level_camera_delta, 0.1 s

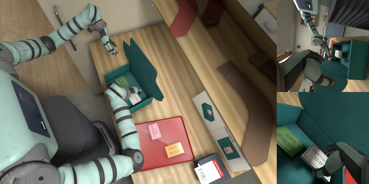R -14 855 348, 0 100 0, 85 0 52, 53, tips 12 7 105, 18 72 105, 3 73 105. L -111 715 557, 60 78 -18, -11 30 95, 60, tips 12 -3 105, 18 -76 105, 3 -76 105. Base. Camera 912, 2 92 40, 100 -2 0

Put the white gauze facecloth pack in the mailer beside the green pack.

R501526499500500500485t501512500i500492500m500496500 L500500500500500500501t500500500i500500500m500499500 B500500500
